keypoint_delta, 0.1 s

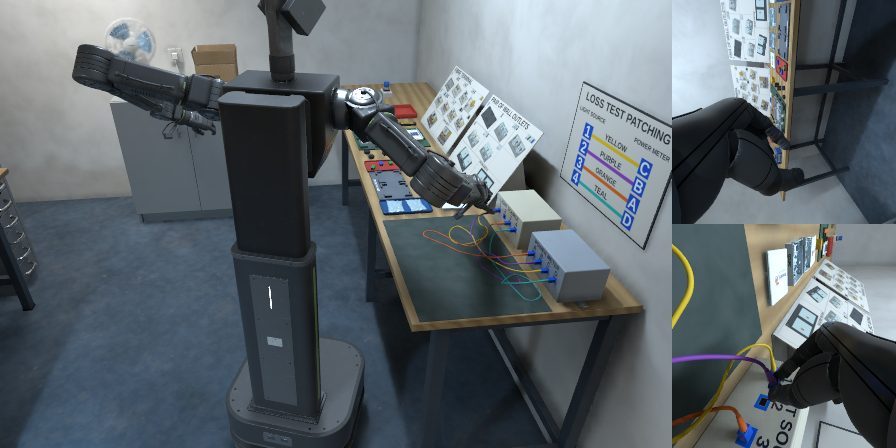R 465 761 1333, 72 69 10, -15 1 99, 1, tips 10 28 106, 14 47 106, 6 38 53, -9 36 47, -18 35 43. L -452 618 1637, -1 69 72, -100 0 -1, 13, tips 12 -22 104, 13 -58 106, 5 -37 62, -8 -34 56, -18 -33 50. Base. Camera 836, -1 52 86, 100 1 0

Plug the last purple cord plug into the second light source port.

R514521506499499498502499489t503517495i502484494m500500500r500499500l501499501 L500500500496500500505500500t500500500i500500500m500500500r500500500l500500500 B500500500
